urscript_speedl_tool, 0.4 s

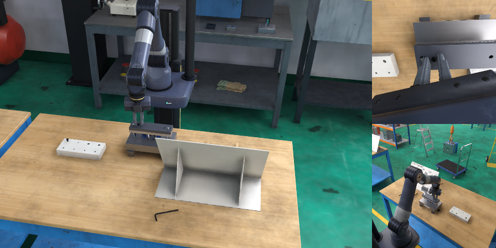R -193 1004 1494, 0 100 1, 100 0 9, 17. Base. Camera 1969, 1 56 83, 100 -2 0

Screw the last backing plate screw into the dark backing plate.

speedl(in_tool([-0.002, -0.001, -0.021, -0.01, -0.02, -0.02]), a=5)
rq_move(219)
set_base([0.000, 0.000, 0.000])
